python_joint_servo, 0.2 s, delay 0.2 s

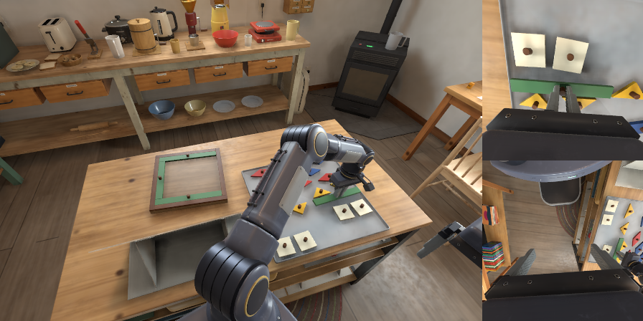R joints -46 24 -4 88 -13 82 45, 377 2 398, 0 0 -100, 0 100 0, 110. L joints 24 65 14 54 -37 60 80, 613 365 48, 0 0 -100, -98 18 0, 12. Torso joints 588. Base. Head 62 46. Camera 12 71 803, 33 61 -72, 88 -47 0
right.servo_j([-0.795, 0.414, -0.073, 1.529, -0.233, 1.440, 0.783])
right.gripper.move(0.110)
left.servo_j([0.414, 1.140, 0.239, 0.944, -0.643, 1.047, 1.393])
left.gripper.move(0.012)
torso.move(0.588)
base.move(0.000, 0.000, 0.000)
head.move(1.077, 0.802)

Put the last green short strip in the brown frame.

left.servo_j([0.505, 0.949, 0.240, 1.144, -0.621, 1.018, 1.538])
left.gripper.move(0.008)
